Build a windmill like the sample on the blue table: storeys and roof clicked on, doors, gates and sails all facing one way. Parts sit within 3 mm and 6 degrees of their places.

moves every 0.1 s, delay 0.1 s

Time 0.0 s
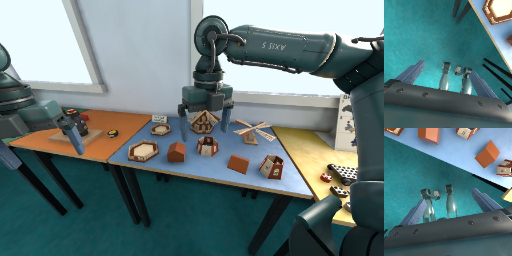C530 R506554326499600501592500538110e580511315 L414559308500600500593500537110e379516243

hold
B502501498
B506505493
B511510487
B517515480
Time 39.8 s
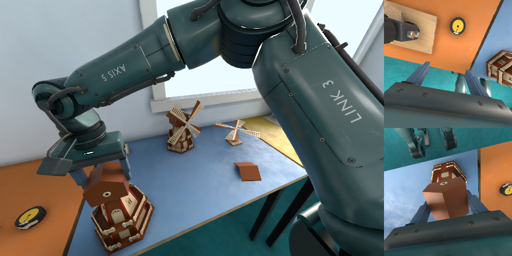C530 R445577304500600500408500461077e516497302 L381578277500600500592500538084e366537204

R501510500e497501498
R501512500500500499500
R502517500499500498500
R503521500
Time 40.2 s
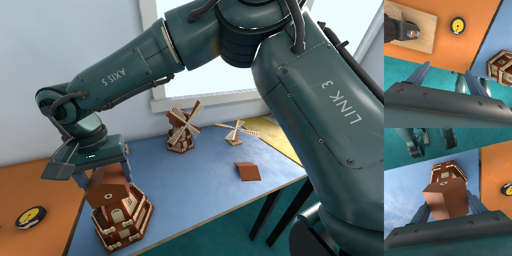C530 R445578305500600500408500461077e515497302 L381578277500600500592500538084e366537205

R504521500499500497500
hold
hold
hold
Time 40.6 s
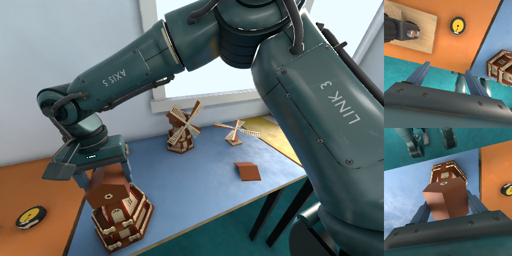C530 R445578305499600500408499461077e515497303 L381578277500600500592500538084e366537205

R502513500499500499500
R500505500500500500500
R500500500
R500495500
R500490500
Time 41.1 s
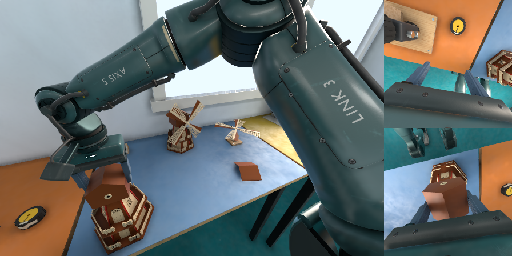C530 R445577304499600500408499461077e516496301 L381578277500600500592500538084e366537204

R500489500
hold
hold
R500499500
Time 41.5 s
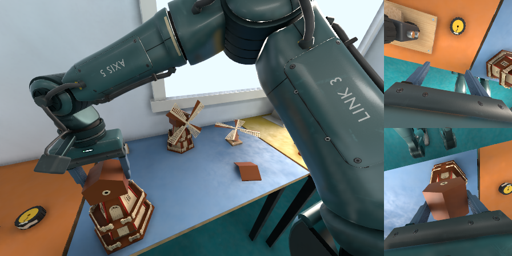C530 R445574304499600500408499461077e517495301 L381578277500600500592500538084e366537204

hold
hold
hold
R500504500
R500508499
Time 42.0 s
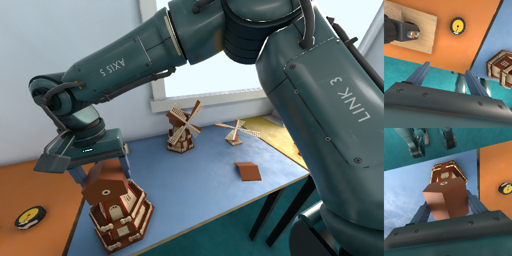C530 R445574304499600500408499461077e517495301 L381578277500600500592500538084e366537204

R500509499
R500508500
R501508500
R501508500
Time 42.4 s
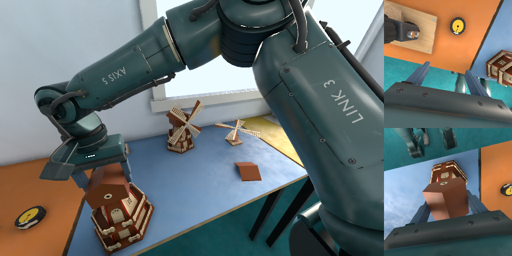C530 R445578304499600500408499461077e516496302 L381578277500600500592500538084e366537205

R501511500499500499500
R502514501
R502515500
hold
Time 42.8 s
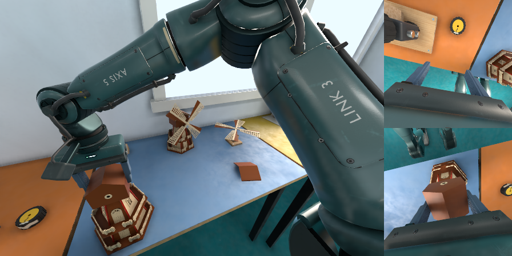C530 R445578305499600500408499462077e516496303 L381578277500600500592500538084e366537205

hold
R502517500499500498500
R503519500
R503521499
R503522499499499497500
R504522500
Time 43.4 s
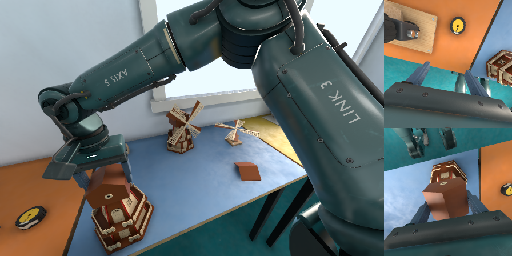C530 R445578305499600500408499462077e515497303 L381578277500600500592500538084e366537205

R504522500
hold
hold
R502513500499500499500
R500505500500500500500
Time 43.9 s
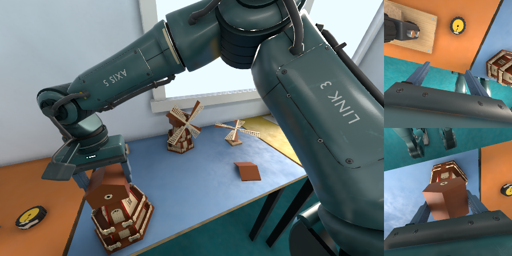C530 R445578305499600500408499462077e516497303 L381578277500600500592500538084e366537205

R500500500
R500496500
R500492500
R500492500
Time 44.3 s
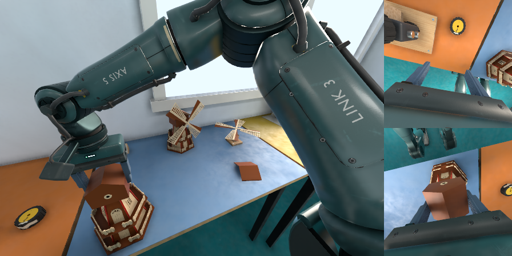C530 R445576304499600500408499461077e516496302 L381577277500600500592500538084e366537204

R500494500
hold
hold
hold
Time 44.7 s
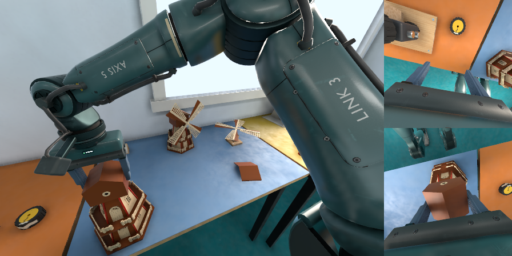C530 R445575304499600500408499461077e517495302 L381578277500600500592500538084e366537204

R500504500
R500507500
R500507500
R500506500
R500506500
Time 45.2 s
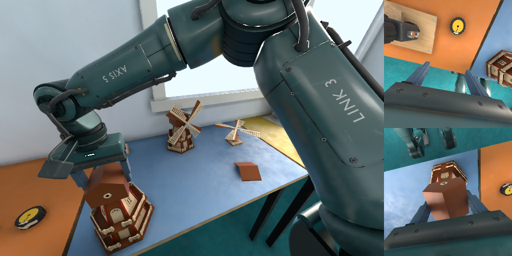C530 R445577304499600500408499462077e516496302 L381578277500600500592500538084e366537204

R500506500
R501510500499500499500
R502513500
R502514500
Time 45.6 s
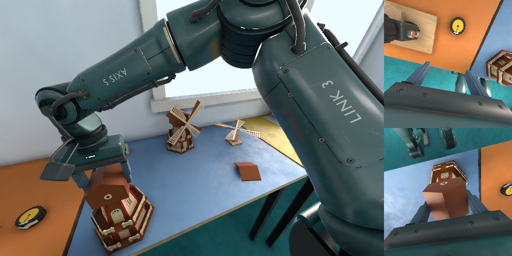C530 R445578304499600500408499462077e516497303 L381578277500600500592500538084e366537205

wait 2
R502515500
R502516500
R502517499
R502518499
R502518499499500498500
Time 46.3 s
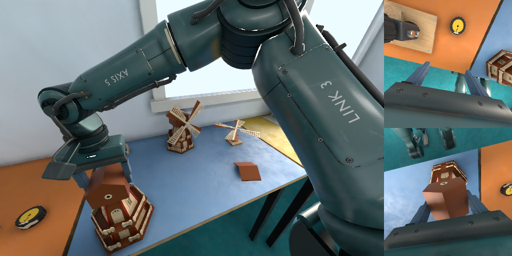C530 R445578304499600500408499462077e516497303 L381578277500600500592500538084e366537205

R503519500
R503521499
hold
R503522499
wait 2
R503523499499499497500
R503524499
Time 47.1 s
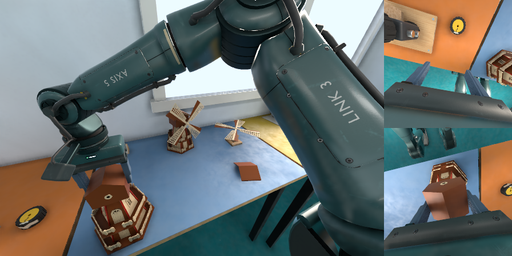C530 R445578305499600500408499462077e515497303 L381578277500600500592500538084e366537205

R504525499
hold
hold
R503519499499500498500
R502512500499500499500
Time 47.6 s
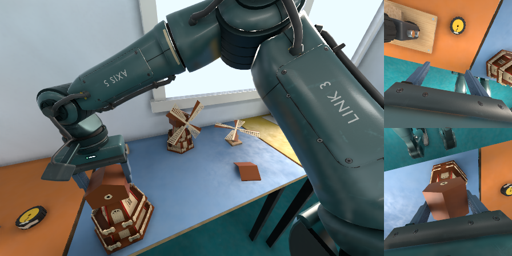C530 R445578305499600500408499462077e516497303 L381578277500600501592500538084e366537205

R501506500500500499500e498499497
R500501500500500500518e499497496
R500500500
hold
